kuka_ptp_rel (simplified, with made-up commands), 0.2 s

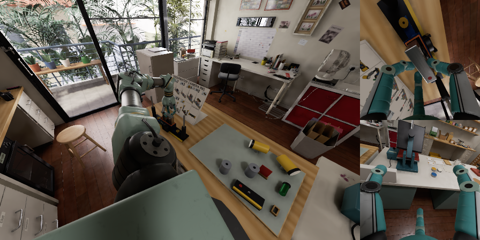R joints 138 53 105 124 47 129 58, 272 -543 280, 95 10 -29, 2 -97 -25, 142, tips 0 -82 147, 71 41 147, -71 41 147. L joints 58 93 -80 66 -106 89 149, 253 732 131, -7 -2 -100, -91 -40 7, 26, tips 0 26 147, 13 -13 144, -14 -13 144. Torso joints 487. Base. Head 66 41. Camera 57 78 671, 30 69 -66, 92 -40 0

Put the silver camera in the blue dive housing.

L: PTP_REL {A1 -0.41, A2 -0.06, A3 -0.49, A4 0.16, A5 0.79, A6 -1.09, A7 0.50}
L: GRIP(11.7)
